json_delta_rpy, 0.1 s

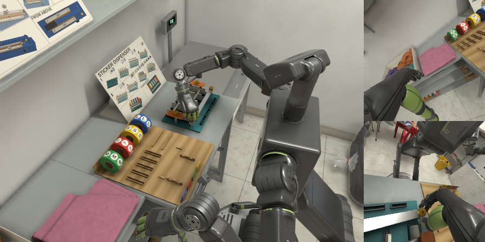R 423 -218 849, 0 -2 -100, -73 68 -1, 16, tips 14 31 124, 25 62 126, 6 62 125, -10 43 57, -22 42 51. L 311 439 1020, -1 0 -100, -100 0 1, 96, tips 15 12 123, 21 -106 124, 4 -106 125, -13 -107 122, -28 -104 102. Base. Camera 147 783 1792, 23 -70 -68, -95 -31 0

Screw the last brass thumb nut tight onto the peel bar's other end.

{"right": {"position": {"x": 0.5, "y": -0.9, "z": 0.5}, "rotation": {"roll": 0.0, "pitch": 0.0, "yaw": -11.2}, "grip": 0.02}}
